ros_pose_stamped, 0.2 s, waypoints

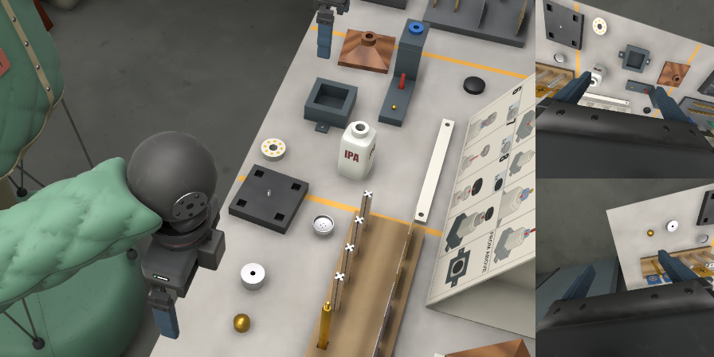R 651 -386 1070, 0 0 -100, 0 100 0, 110. L 687 159 1034, 0 0 -100, 0 100 0, 110. Camera 886 -811 1873, -19 59 -78, 95 31 0
right_pose: {position: {x: 0.6514, y: -0.3863, z: 1.0700}, orientation: {x: 0.000, y: -1.000, z: 0.000, w: 0.001}}
right_gripper: {position: 0.1100}
left_pose: {position: {x: 0.6867, y: 0.1589, z: 1.0338}, orientation: {x: 0.000, y: -1.000, z: -0.001, w: 0.001}}
left_gripper: {position: 0.1100}

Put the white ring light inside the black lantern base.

right_pose: {position: {x: 0.6514, y: -0.3867, z: 1.0702}, orientation: {x: 0.000, y: -1.000, z: 0.000, w: 0.001}}
left_pose: {position: {x: 0.6866, y: 0.1586, z: 1.0336}, orientation: {x: 0.000, y: -1.000, z: -0.001, w: 0.001}}
left_gripper: {position: 0.0700}
